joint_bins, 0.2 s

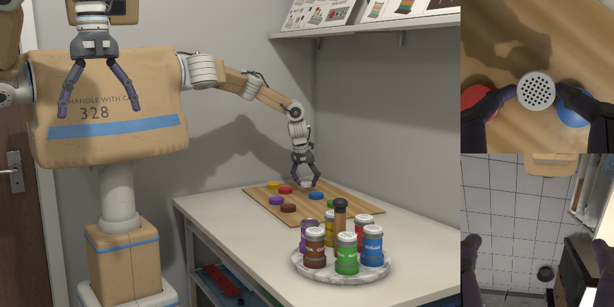R joints 141 -3 -120 69 -85 58 60, 393 -113 469, 0 0 -100, 0 100 0, 126, tips 0 -74 146, 0 74 147. L joints 106 126 -134 62 -49 -9 -122, -100 771 53, -14 27 -95, 89 45 0, 41, tips 0 28 146, 0 -30 146. Torso joints 619. Base. Camera 1365 -340 568, -86 46 -21, 48 88 -4

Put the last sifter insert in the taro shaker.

128 128 128 128 128 128 128 255 128 128 128 128 128 128 111 136 154 178 111 105 150 52 128 128 128 128 128 128 128 128 128 128
